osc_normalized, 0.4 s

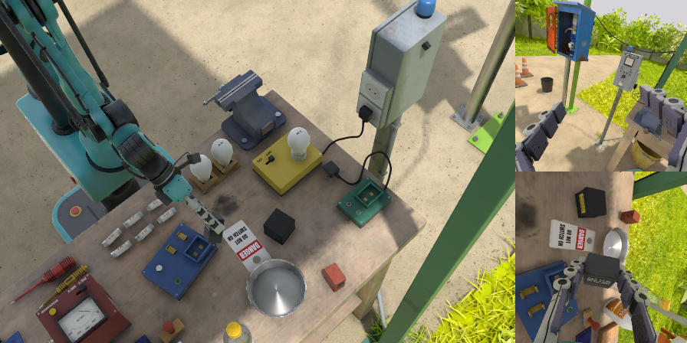R 63 -646 165, 19 -65 -74, -15 -76 63, 49. L 516 105 349, 55 -83 -12, -72 -54 43, 116. Camera -165 -1183 1389, 28 40 -87, 75 -66 -6

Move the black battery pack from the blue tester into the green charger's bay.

[0.215, -0.099, 0.066, -0.083, 0.478, 0.573, 0.41, 0.000, 0.000, 0.000, 0.000, 0.000, 0.000, -1.00]
